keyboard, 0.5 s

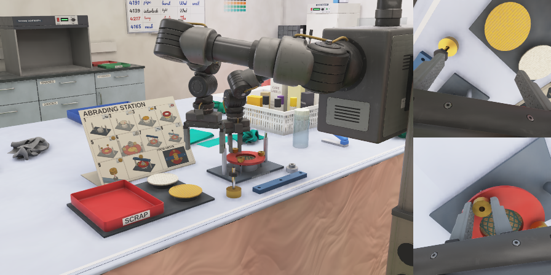R 106 521 1648, 1 100 0, 96 -1 28, 27. L -14 424 1361, 0 100 0, -93 0 37, 110. Base. Camera 596, 0 28 96, 100 2 0

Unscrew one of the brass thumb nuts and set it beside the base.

R> q63 x12
